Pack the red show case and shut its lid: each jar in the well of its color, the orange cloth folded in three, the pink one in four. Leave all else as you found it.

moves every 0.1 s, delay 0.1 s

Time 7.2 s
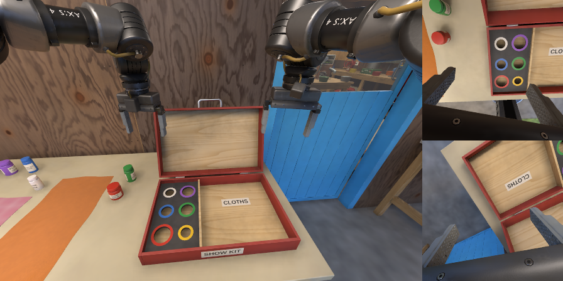C531 R554555354500600500402500518110e561496289 L446560363500600500598500482110e419490305 E511530

hold
E495510
E484535
E471565
E462585
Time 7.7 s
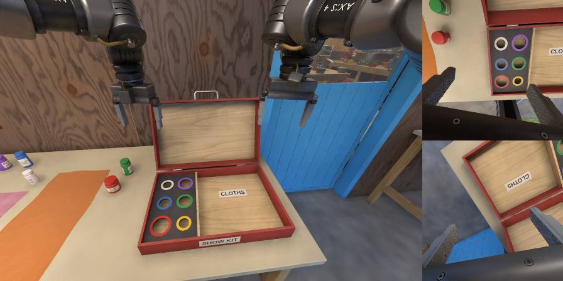C537 R547552357500600500401500513110e557493293 L439557361500600500599500487110e415488302 E508537

E463583
E473560
hold
hold
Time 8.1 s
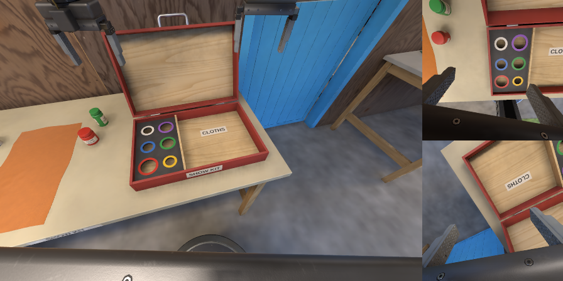C554 R530545365500600500400500500110e548487303 L423550355500600500600500500110e406481294 E500553

hold
hold
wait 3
R500497500 L500497500
R500492500e500492500 L500492500e500492500
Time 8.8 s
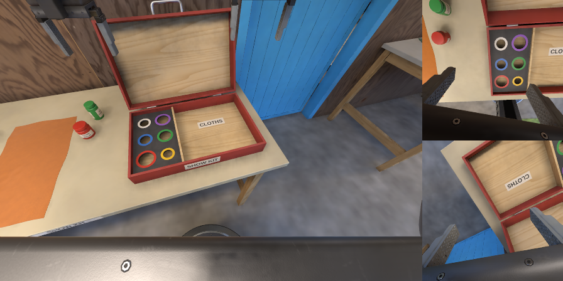C555 R529545366500600500400500500110e547486304 L422550355500600500600500500110e406481293 E500554

R500485500e502484501 L500485500e499484500
R501478499e501478500 L500478499e499478500
R500473499e495478498 L501473499e503477499
R500473500e494477498 L501473500e503476499
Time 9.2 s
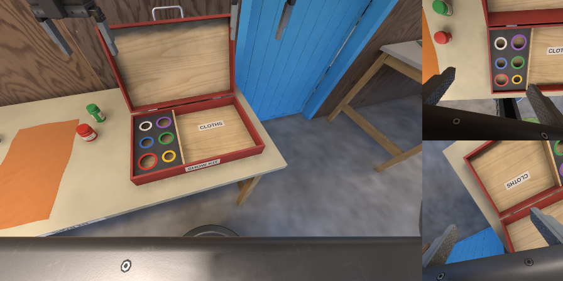C555 R529544366500600500400500500110e547485303 L422549355500600500600500500110e406479293 E500554

R500475500e497478499 L500475500e502477500
R500478500e500478500 L499478500e500478500
R500478500e500478500 L500478500e500478500
R500479500e500478500 L500479500e500478500
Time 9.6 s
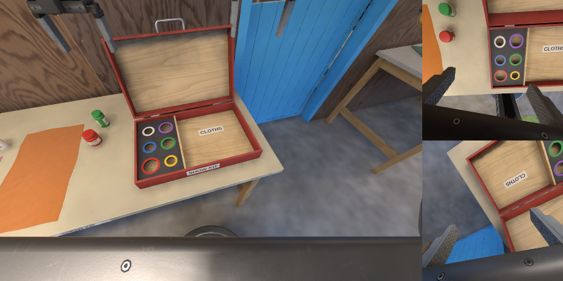C555 R529543366500600500400500500110e546485303 L422548355500600500600500500110e407479293 E500554

R500479500e500478500 L500478500e500478500
R500480500e501479501 L500480499e499479500
R500479500e501479501 L500479500e499479500
R500478500e501479500 L500479500e499479500
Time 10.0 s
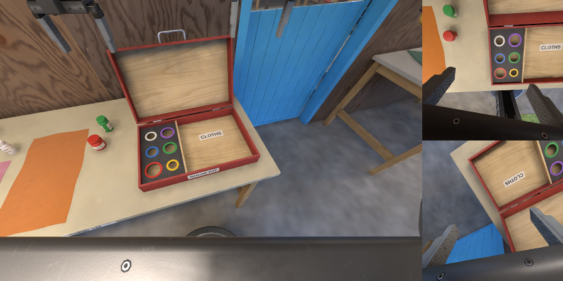C555 R529544366500600500400500500110e546485303 L422548355500600500600500500110e407479293 E500554

R500478500e501478500 L500478500e500478500
R501480500e502479501 L500480499e498479500
R501485499e506480503 L500485499e496482501
R500491500e506487502 L500492500e496489501
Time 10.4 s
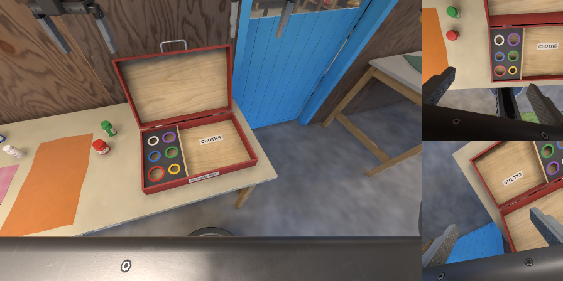C555 R529544366500600500400500500110e547485304 L422549355500600500600500500110e406480293 E500554

Re502496501
hold
R500500500
hold
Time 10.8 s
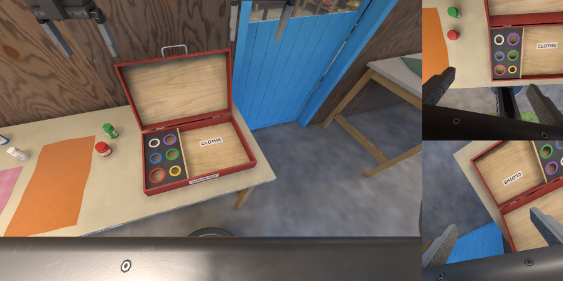C555 R529545366500600500400500500110e548487304 L422550355500600500600500500110e405481293 E500554

hold
L501499499
B500500505
B500500513
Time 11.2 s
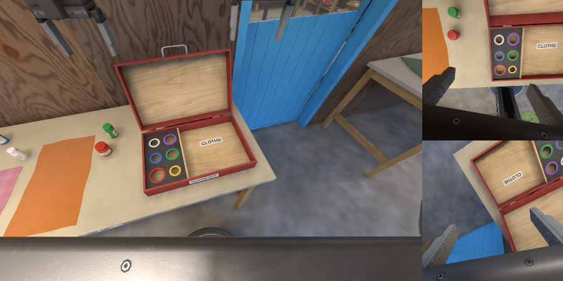C555 R529545366500600500400500500110e547487304 L422550355500600500600500500110e405481293 E500554

B500500522
R497499499 B500500529
L497500499 B500500537
B500500545
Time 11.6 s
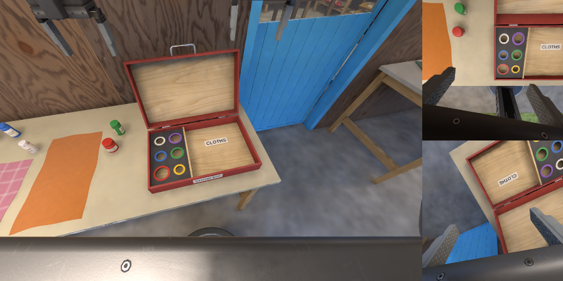C555 R529545366500600500400500500110e546487305 L422550355500600500600500500110e404481291 E500554

B500500552
R499500500 L499499499 B500500558
B500500564
B500500569
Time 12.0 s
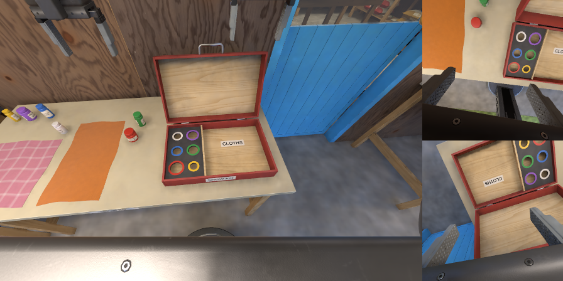C555 R529545366500600500400500500110e545487305 L421550355500600500600500500110e403481290 E500554

R499499499 B500500574
B500500577
B500500581
B500500583
